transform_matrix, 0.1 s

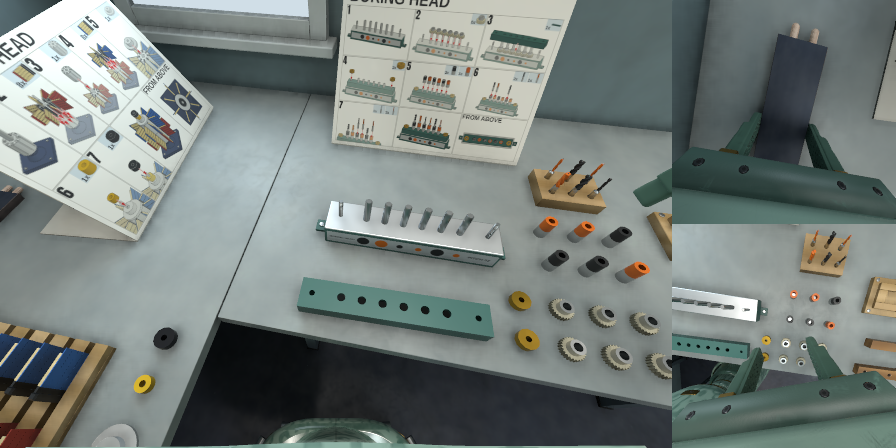R 385 -361 232, 17 3 -98, 18 -98 0, 60. L 466 689 20, 26 -5 -96, -17 -99 0, 61. Base. Head 0 55. Camera 184 0 457, 57 0 -82, 0 -100 0
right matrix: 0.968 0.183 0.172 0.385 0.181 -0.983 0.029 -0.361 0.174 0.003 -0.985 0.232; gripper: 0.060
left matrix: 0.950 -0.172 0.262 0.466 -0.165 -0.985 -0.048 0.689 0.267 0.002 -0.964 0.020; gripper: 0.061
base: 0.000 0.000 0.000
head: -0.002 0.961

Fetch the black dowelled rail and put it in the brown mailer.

right matrix: 0.968 0.183 0.172 0.385 0.181 -0.983 0.029 -0.362 0.174 0.003 -0.985 0.233
left matrix: 0.949 -0.172 0.263 0.466 -0.165 -0.985 -0.047 0.688 0.267 0.001 -0.964 0.022; gripper: 0.051
